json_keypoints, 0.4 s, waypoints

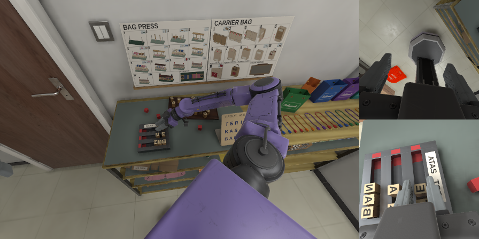R 504 -300 61, 48 60 -64, 78 -62 0, 27. L 427 176 406, 0 0 -100, 0 -100 0, 94. Head -46 51. Camera 103 -55 686, 44 -45 -78, -72 -69 0
{"right": {"points": [447.0, -372.0, 137.6, 486.1, -285.3, 60.7, 522.8, -314.6, 60.7]}, "left": {"points": [427.3, 176.1, 526.0, 427.3, 119.1, 406.0, 427.2, 233.1, 406.0]}, "head": [-0.807, 0.890]}

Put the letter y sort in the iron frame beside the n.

{"right": {"points": [436.6, -399.9, 181.2, 469.5, -321.5, 93.3, 506.7, -350.1, 94.2]}, "left": {"points": [427.1, 176.3, 526.0, 427.3, 119.3, 406.0, 427.0, 233.3, 406.0]}}
